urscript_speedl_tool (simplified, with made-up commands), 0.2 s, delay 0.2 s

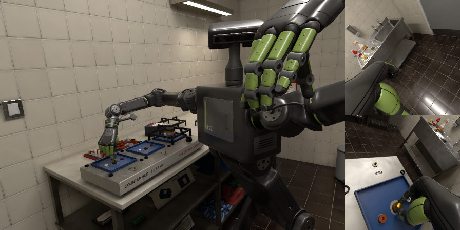R -292 395 971, 0 100 0, -9 0 -100, 2, tips 12 35 124, 16 59 126, 7 44 67, -10 40 60, -21 39 54. L 146 49 310, 0 100 0, 89 0 46, 96, tips 15 12 123, 21 -106 124, 4 -106 125, -13 -107 122, -28 -104 102. Base. Camera 1350, -1 21 98, 100 6 0

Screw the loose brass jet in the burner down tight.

right: speedl(in_tool([-0.001, 0.000, 0.002, 0.00, 0.01, 0.80]), a=5)
right: rq_move(255)
right: set_thumb([0.000, 0.000, 0.000])
right: set_index([0.000, 0.000, 0.000])
right: set_middle([0.000, 0.000, -0.007])
right: set_ring([0.000, 0.000, 0.000])
right: set_little([-0.001, 0.001, -0.005])
left: speedl(in_tool([0.002, -0.002, 0.000, 0.00, 0.00, 0.00]), a=5)
left: rq_move(0)
left: set_thumb([0.000, 0.000, 0.000])
left: set_index([0.000, 0.000, 0.000])
left: set_middle([0.000, 0.000, 0.000])
left: set_ring([0.000, 0.000, 0.000])
left: set_little([0.000, 0.000, 0.000])
set_base([0.000, 0.000, 0.00])
